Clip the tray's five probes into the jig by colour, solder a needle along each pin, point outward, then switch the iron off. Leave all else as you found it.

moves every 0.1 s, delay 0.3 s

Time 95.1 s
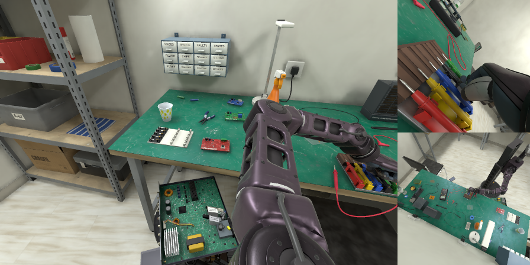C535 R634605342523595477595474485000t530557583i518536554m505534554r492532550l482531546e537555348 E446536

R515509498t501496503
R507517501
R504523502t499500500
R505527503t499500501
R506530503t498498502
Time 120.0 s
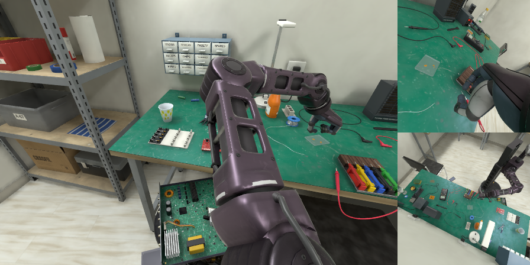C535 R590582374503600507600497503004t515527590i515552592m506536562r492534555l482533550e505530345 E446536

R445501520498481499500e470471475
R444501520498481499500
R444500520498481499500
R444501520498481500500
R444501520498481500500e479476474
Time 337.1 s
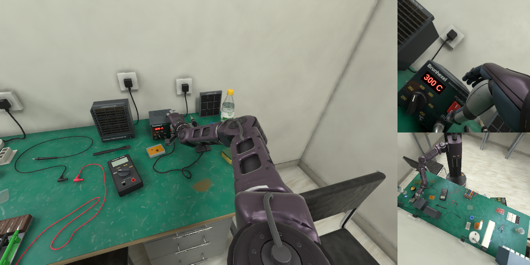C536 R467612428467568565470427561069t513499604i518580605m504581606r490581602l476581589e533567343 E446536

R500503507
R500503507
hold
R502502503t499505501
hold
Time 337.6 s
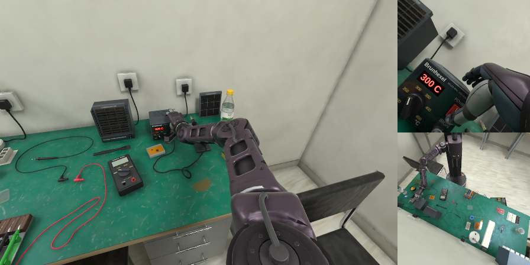C536 R466612432468569565470427561072t513496604i518580605m504581606r490581602l476581589e529569344 E446536

R502502501t499507502
R503502496t499508502
R505500490t499509502
R506497486t499508501
R507493482
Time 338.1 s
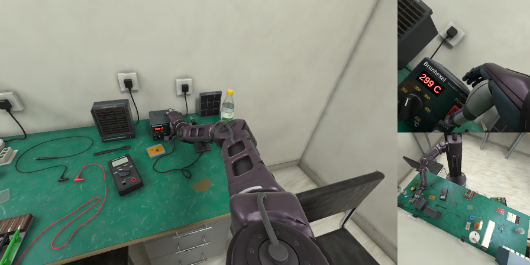C536 R466612432468569565469427562073t513495604i518580605m504581606r490581602l476581589e529568344 E446536

R508488479t500498499
R508484478t500496499
R507485482t501495499
R505490488
R503496495
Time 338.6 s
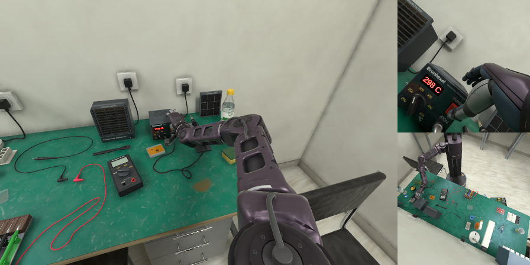C536 R468608423468568566470427561066t512502605i518580605m504581606r490581602l476581589e541563342 E446536

R502500499
hold
hold
hold
R505494493
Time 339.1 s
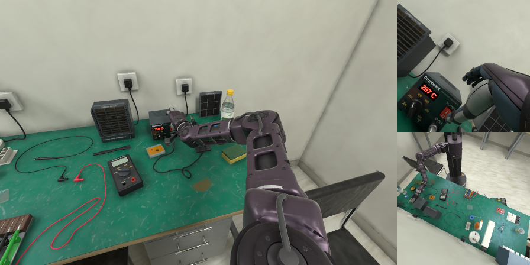C536 R469604419468568565470427561069t513498604i518580605m504581606r490581602l476581589e545561342 E446536

R508487485501500501500
R515481474503500502500
R521478466505500503500
R527478460506500503500
R530479459507499504500
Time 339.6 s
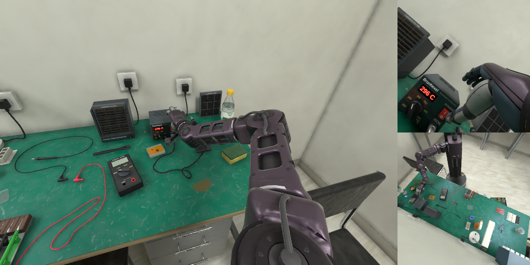C536 R471600414467567566470426561069t513498604i518580605m504581606r490581602l476581589e552559339 E446536

R530480460508499504500
R528481464508500504500
R522486472506500503500
R516492481504500502500
R509497491
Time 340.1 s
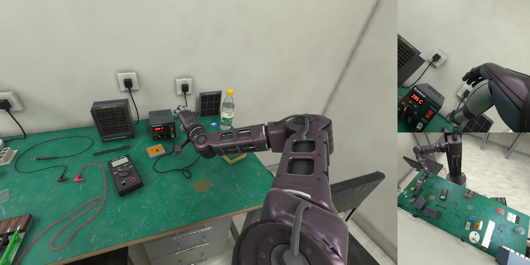C536 R483588395463557574475418551069t513498604i518580605m504581606r490581602l476581589e571558329 E446536

hold
hold
hold
hold
hold
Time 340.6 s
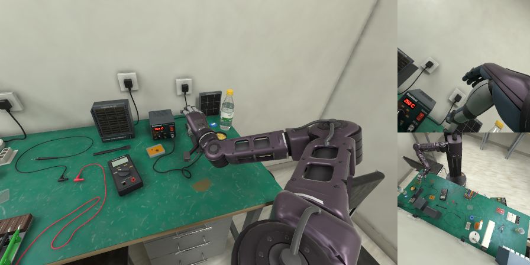C536 R488584388462553576477415547069t513498604i518580605m504581606r490581602l476581589e576557326 E446536

hold
hold
hold
hold
hold
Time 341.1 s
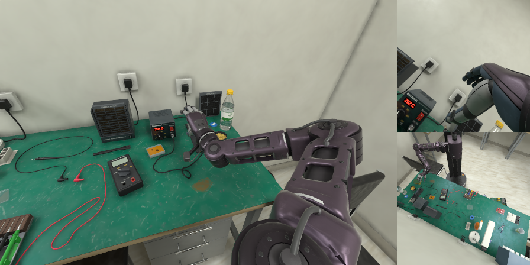C536 R488584388462553576477415547069t513498604i518580605m504581606r490581602l476581589e576557326 E446536

hold
hold
hold
hold
hold
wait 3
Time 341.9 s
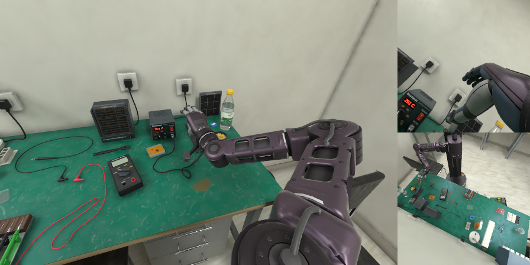C536 R488584388462553576477415547069t513498604i518580605m504581606r490581602l476581589e576557326 E446536

done
